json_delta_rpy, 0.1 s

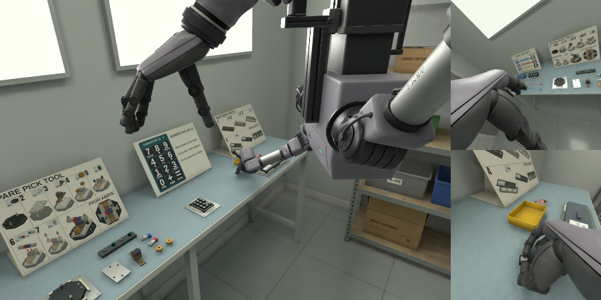R 305 -679 14, 45 -18 -87, -48 -87 -7, 4, tips 15 32 108, 22 58 110, 5 44 68, -11 40 60, -27 38 55. L 411 317 631, 0 0 -100, -100 0 0, 96, tips 15 12 123, 26 -105 124, 5 -106 125, -16 -106 122, -40 -102 103. Base. Camera 306 742 759, 5 -92 -39, -100 -4 -3

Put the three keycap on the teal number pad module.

{"right": {"position": {"x": 5.5, "y": 8.7, "z": 4.5}, "rotation": {"roll": -0.1, "pitch": 0.0, "yaw": 4.8}, "grip": 0.00}}
